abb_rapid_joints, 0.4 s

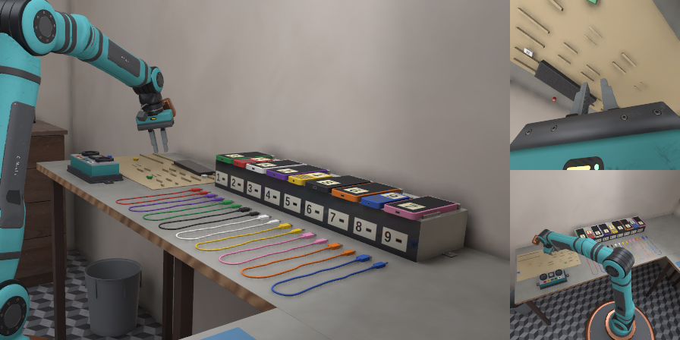R joints -56 9 99 -8 61 -14, 485 581 77, 21 9 -97, -94 29 -18, 22. Camera 289 -1100 360, 29 94 -20, 96 -29 5
MoveAbsJ [-56.1,8.8,98.5,-8.2,61.3,-14.3], vmax, fine, tool0;
g_MoveTo 21.6;

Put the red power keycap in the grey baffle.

MoveAbsJ [-53.2,11.8,95.8,-10.1,57.5,-58.0], vmax, fine, tool0;
